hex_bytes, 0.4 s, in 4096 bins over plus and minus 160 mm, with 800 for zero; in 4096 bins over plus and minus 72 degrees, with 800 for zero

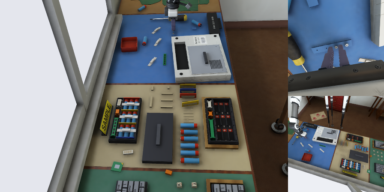R 93 886 1452, 1 100 0, -8 0 -100, 15. Base. Camera 1679, -5 69 72, 100 8 0

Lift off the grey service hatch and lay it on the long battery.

8828FE69C7F77F56CAC36800800800
